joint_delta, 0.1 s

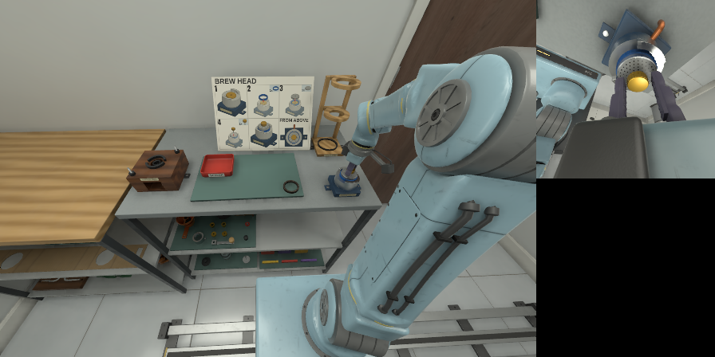R joints 14 8 -2 116 -17 66 -79, 429 -105 98, 0 1 -100, 70 -71 0, 32. Torso joints 349. Base. Camera 20 181 516, 68 -3 -73, -4 -100 0

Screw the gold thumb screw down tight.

R527498521503496501250500 B500500500
